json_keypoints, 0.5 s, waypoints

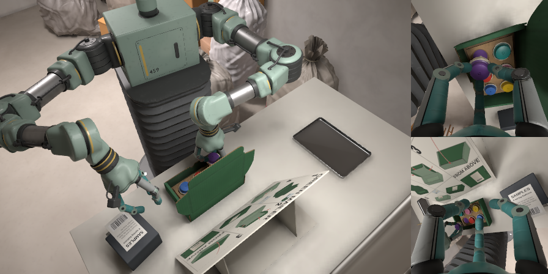R 562 -232 250, 33 33 -88, -64 -60 -47, 42, tips 0 -29 147, 25 15 147, -25 14 147. L 426 16 102, -3 5 -100, 92 39 -1, 32, tips 0 25 146, 22 -12 147, -19 -11 146. Base. Camera 960 -227 937, -58 24 -78, 44 89 -5
{"right": {"points": [522.1, -271.6, 356.1, 582.0, -213.0, 264.7, 542.0, -250.5, 235.6], "thumb": [0.0, -29.2, 146.7], "index": [25.1, 14.7, 146.9], "middle": [-25.1, 14.4, 146.7]}, "left": {"points": [429.4, 9.8, 222.2, 449.3, 26.3, 102.2, 401.8, 6.0, 102.6], "thumb": [0.0, 25.5, 146.4], "index": [21.7, -11.9, 146.8], "middle": [-18.6, -10.5, 145.8]}, "base": [0.0, 0.0, 0.000]}

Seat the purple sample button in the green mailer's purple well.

{"right": {"points": [521.9, -271.5, 356.1, 581.8, -212.9, 264.8, 541.7, -250.5, 235.6], "thumb": [0.0, -28.5, 146.7], "index": [24.9, 14.8, 147.0], "middle": [-25.3, 14.3, 146.7]}, "left": {"points": [428.5, 9.9, 194.2, 441.5, 23.5, 74.3, 407.8, 9.0, 74.6], "thumb": [0.0, 15.2, 142.4], "index": [11.4, -3.9, 142.4], "middle": [-9.4, -3.6, 140.9]}, "base": [0.1, 0.0, -0.001]}
